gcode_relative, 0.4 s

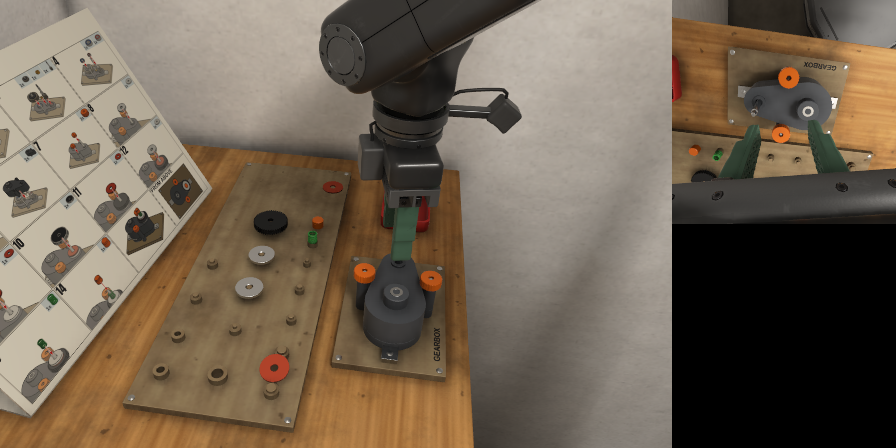R 483 31 118, 0 -1 -100, -87 49 0, 46. Camera 128 360 498, 65 -45 -61, -56 -83 2

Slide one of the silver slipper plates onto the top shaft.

G91 G1 X26.4 Y29.4 Z-1.5 A0.2 B0.1 C16.0 S46.0
